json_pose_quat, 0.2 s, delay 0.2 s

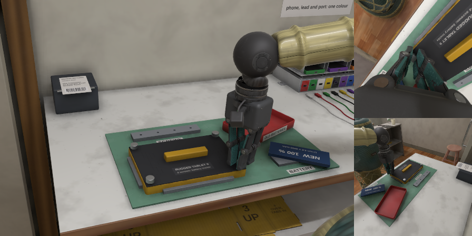R 571 -97 52, 0 0 -100, 90 44 0, 13. Camera -31 285 513, 82 -31 -47, -33 -94 5
{"arm": {"position": [0.571, -0.097, 0.052], "rotation": [0.000, 0.530, 0.848, -0.001], "gripper": 0.013}}

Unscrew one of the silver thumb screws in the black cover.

{"arm": {"position": [0.572, -0.096, 0.051], "rotation": [0.000, 0.135, 0.991, 0.002], "gripper": 0.008}}
